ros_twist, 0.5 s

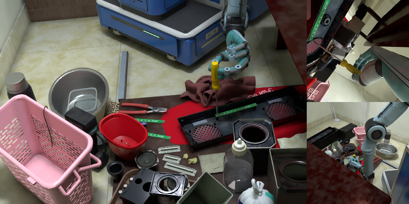R 498 529 229, 100 -7 1, 7 100 -4, 17, tips 19 39 148, 28 73 149, 7 73 149, -12 51 66, -26 49 61. Camera 1322 1165 1002, -50 -58 -65, -70 71 -10

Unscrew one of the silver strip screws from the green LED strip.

twist: {linear: {x: -0.001, y: 0.001, z: -0.007}, angular: {x: 0.00, y: 0.00, z: 0.02}}
gripper: {position: 0.002}
thumb: {thumb_x: 0.000, thumb_y: 0.000, thumb_z: 0.000}
index: {index_x: 0.000, index_y: 0.000, index_z: 0.000}
middle: {middle_x: 0.000, middle_y: 0.000, middle_z: 0.000}
ring: {ring_x: 0.000, ring_y: 0.000, ring_z: 0.000}
little: {little_x: 0.000, little_y: 0.000, little_z: 0.000}
